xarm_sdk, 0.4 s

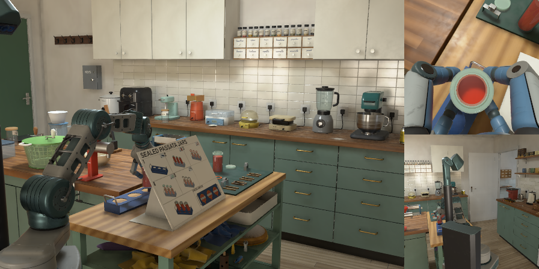R 368 706 125, 12 54 -83, 57 -72 -38, 55, tips 0 -36 157, 37 0 157, 0 38 157, -38 0 157. Base. Camera 362 -1028 578, 13 98 -17, 99 -13 1
arm.set_servo_cartesian([367.6, 706.5, 124.8, -155.3, -23.5, 28.0])
arm.set_gripper_position(291)
arm.move_thumb(0.0, -36.0, 156.7)
arm.move_index(36.6, 0.0, 156.8)
arm.move_middle(0.0, 37.9, 156.9)
arm.move_ring(-37.8, 0.0, 157.0)
base.move(0.0, 0.0, 0.0)

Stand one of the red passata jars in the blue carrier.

arm.set_servo_cartesian([367.6, 705.9, 93.7, -154.6, -23.2, 27.7])
arm.set_gripper_position(214)
arm.move_thumb(0.0, -17.9, 150.7)
arm.move_index(6.6, 4.0, 142.8)
arm.move_middle(-4.0, -0.1, 137.0)
arm.move_ring(-0.8, 4.0, 138.0)
base.move(-0.1, 0.0, 0.0)
